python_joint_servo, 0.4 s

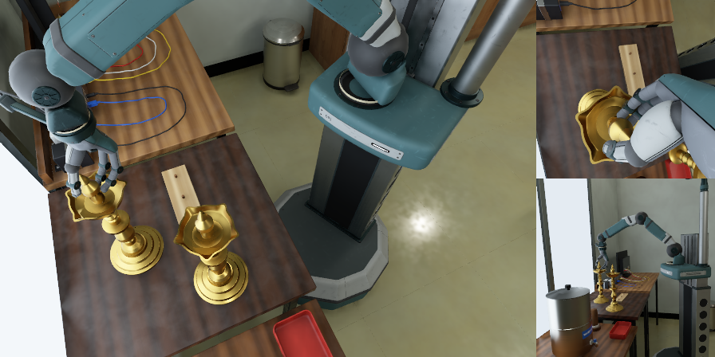R joints 26 38 80 63 144, 606 -259 300, 59 11 -80, -79 -14 -60, 34, tips 17 23 124, 22 71 125, 4 72 125. Torso joints 697. Base. Camera 670 217 855, -43 -35 -83, -64 77 1
arm.servo_j([0.455, 0.660, 1.392, 1.093, 2.512])
arm.gripper.move(0.034)
arm.move_thumb(0.017, 0.023, 0.124)
arm.move_index(0.022, 0.071, 0.125)
arm.move_middle(0.004, 0.072, 0.125)
torso.move(0.697)
base.move(0.000, 0.000, 0.000)

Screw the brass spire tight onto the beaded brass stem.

arm.servo_j([0.499, 0.732, 1.268, 1.141, 1.533])
arm.gripper.move(0.036)
arm.move_thumb(0.016, 0.022, 0.124)
arm.move_index(0.021, 0.072, 0.125)
